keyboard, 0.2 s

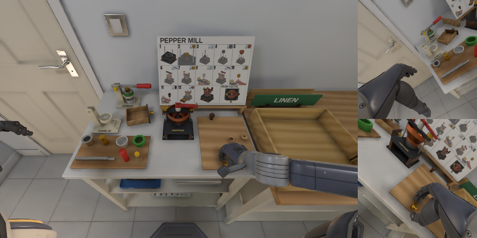R 182 551 253, -1 100 -1, -19 0 98, 32, tips 15 23 124, 24 70 126, 7 70 125, -10 40 66, -21 39 60. L -477 382 219, 0 100 0, 0 0 -100, 96, tips 15 12 123, 21 -106 124, 4 -106 125, -13 -107 122, -28 -104 102. Base. Head 0 49. Camera 579, 0 75 66, 100 0 0

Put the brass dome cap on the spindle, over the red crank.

R> f4
